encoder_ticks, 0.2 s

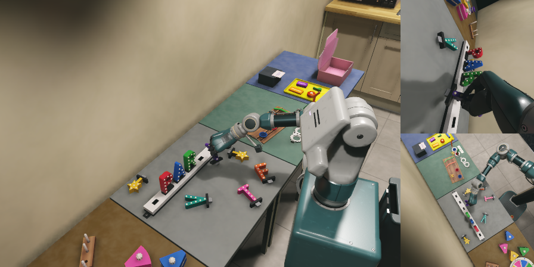R joints -37 75 21 102 102 -30 -80, 477 -437 96, 48 -24 -84, 54 84 7, 2, tips 15 34 124, 16 58 125, 7 45 63, -10 42 56, -22 42 51. Torso joints 680. Base. Camera 125 501 1045, 31 -70 -64, -93 -38 -4
1626,2898,2289,3208,3204,1711,1143,2,15,34,124,16,58,125,7,45,63,-10,42,56,-22,42,51,680,0,0,2048

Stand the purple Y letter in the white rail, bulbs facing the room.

1718,2833,2264,3144,3273,1661,907,0,16,45,121,18,47,121,7,45,63,-11,42,56,-21,41,52,680,0,0,2048
